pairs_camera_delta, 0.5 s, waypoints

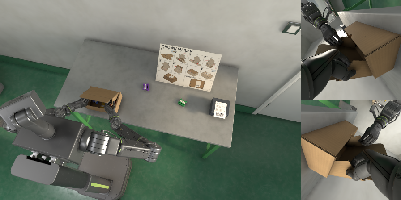R -255 13 1462, 25 -77 59, -97 -24 10, 0, tips 13 35 103, 17 46 104, 4 46 104, -10 50 101, -22 53 91. L -442 -25 1485, 23 -78 59, -97 -18 14, 0, tips 14 -34 103, 17 -45 104, 4 -45 104, -11 -47 101, -23 -50 91. Base. Camera 2237, -3 -41 -91

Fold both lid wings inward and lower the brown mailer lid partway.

R: position x=-1 y=+2 z=+2 rotation rx=+0.7 ry=+0.5 rz=-0.2 grip=+1 thumb thumb_x=-2 thumb_y=-5 thumb_z=+0 index index_x=-1 index_y=+2 index_z=+0 middle middle_x=+0 middle_y=+4 middle_z=+0 ring ring_x=+0 ring_y=+5 ring_z=+1 little little_x=-1 little_y=+6 little_z=+1 | L: position x=+0 y=+2 z=+2 rotation rx=+0.9 ry=+0.0 rz=+0.0 thumb thumb_x=+1 thumb_y=-12 thumb_z=-5 index index_x=+0 index_y=+7 index_z=-3 middle middle_x=+0 middle_y=+1 middle_z=-1 ring ring_x=+0 ring_y=+0 ring_z=+1 little little_x=+0 little_y=+0 little_z=+0 | base forward=+0 left=+0 turn_left=+0.0
